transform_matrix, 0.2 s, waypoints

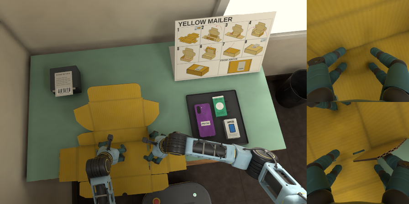R 385 113 33, 13 36 -92, 92 -39 -2, 78, tips 19 -44 131, 19 50 130, -19 44 131, -19 -44 131. L 410 275 26, 39 -16 -91, -38 -93 0, 48, tips 19 32 131, 19 -32 131, -19 -32 131, -19 32 131. Base. Camera 236 149 1104, 31 -7 -95, -17 -99 1
right matrix: 0.372 0.919 0.132 0.385 0.847 -0.394 0.357 0.113 0.380 -0.021 -0.925 0.033; gripper: 0.078; thumb: 0.019 -0.044 0.131; index: 0.019 0.050 0.130; middle: -0.019 0.044 0.131; ring: -0.019 -0.044 0.131
left matrix: 0.841 -0.378 0.388 0.410 -0.341 -0.926 -0.163 0.275 0.421 0.004 -0.907 0.026; gripper: 0.048; thumb: 0.019 0.032 0.131; index: 0.019 -0.032 0.131; middle: -0.019 -0.032 0.131; ring: -0.019 0.032 0.131
base: 0.000 0.000 0.000

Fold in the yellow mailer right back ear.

right matrix: 0.218 0.969 0.118 0.388 0.833 -0.248 0.495 0.102 0.509 -0.009 -0.861 0.033; gripper: 0.070; thumb: 0.019 -0.043 0.131; index: 0.019 0.044 0.131; ring: -0.019 -0.043 0.131
left matrix: 0.838 -0.379 0.393 0.410 -0.345 -0.925 -0.158 0.275 0.423 -0.003 -0.906 0.014; gripper: 0.049; thumb: 0.019 0.033 0.131; middle: -0.019 -0.027 0.131; ring: -0.019 0.033 0.133
